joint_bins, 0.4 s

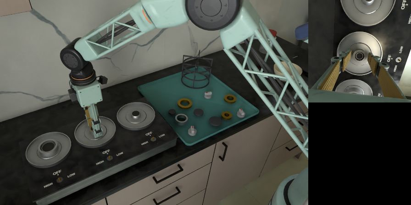R joints -41 38 86 0 56 131, 676 558 967, 0 -1 -100, -100 0 0, 63. Torso joints 21. Camera -103 714 1737, 66 -37 -65, -50 -87 -1

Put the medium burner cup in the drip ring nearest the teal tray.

134 114 137 128 132 113 119 128
